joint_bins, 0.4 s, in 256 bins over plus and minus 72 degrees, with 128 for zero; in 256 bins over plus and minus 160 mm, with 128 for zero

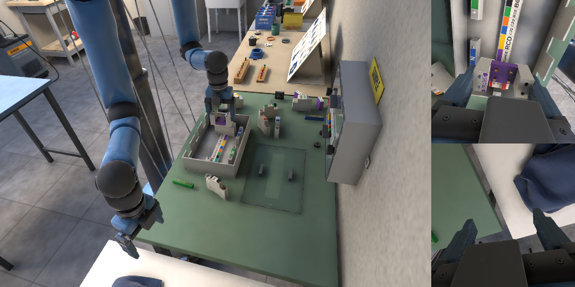R joints 48 11 96 0 -107 -48, 361 -528 131, 0 0 -100, 0 -100 0, 94. L joints -41 -5 115 0 -110 -39, 317 8 130, 0 0 -100, -98 -17 0, 84. Torso joints 832. Base. Camera 719 -727 738, -38 64 -67, 89 45 -8

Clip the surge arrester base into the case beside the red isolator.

128 128 128 128 128 128 255 128 128 126 128 130 128 198 128 128 128 128
